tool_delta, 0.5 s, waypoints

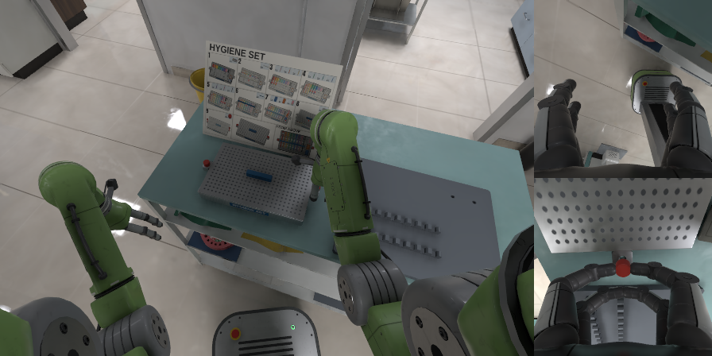R 161 639 366, 10 100 0, 29 -3 96, 14, tips 18 -14 130, 18 16 130, -18 5 130, -18 -5 130. L -367 654 244, 0 100 0, 100 0 10, 126, tips 18 74 147, 18 -74 147, -18 -74 147, -18 74 147. Base. Head -6 57. Camera 1557, 0 84 54, 100 0 0

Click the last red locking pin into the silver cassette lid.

R501500515500500500486t501515490i500476484m500478482r500522482 L500500500 B500500500
